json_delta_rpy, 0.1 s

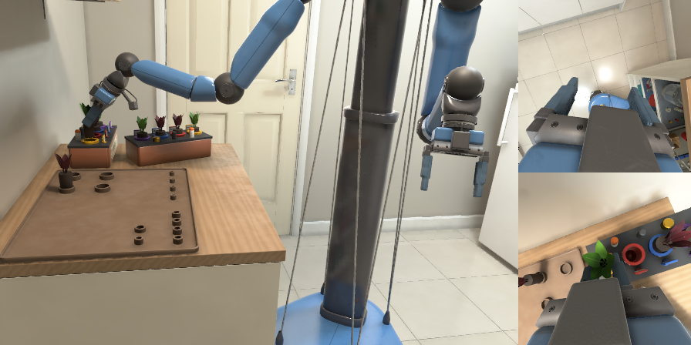R 312 -809 151, 25 -52 -82, -90 -43 0, 28. L 410 273 177, 37 7 -93, 17 -99 -1, 94. Base. Camera 1378 248 495, -87 -37 -33, -41 91 5

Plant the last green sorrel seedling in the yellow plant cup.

{"right": {"position": {"x": 0.3, "y": 0.5, "z": -7.6}, "grip": 0.28}}
